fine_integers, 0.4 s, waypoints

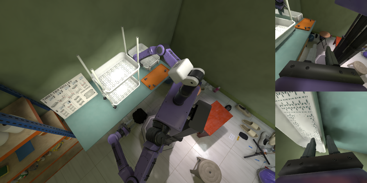R 639 -460 98, 32 -47 -82, 25 88 -41, 38. L 278 208 201, -22 -91 -34, -97 24 0, 31. Base. Camera 108 363 1259, 24 -36 -90, -86 -51 -2
63926,-46002,9800,2446,26731,-6533,3800,27751,20766,20131,12529,-15912,8757,3147,0,0,0

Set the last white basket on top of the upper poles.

66303,-49309,4078,2329,26715,-6498,3800,27748,20754,20138,12528,-15911,8756,3147,-4,1,3
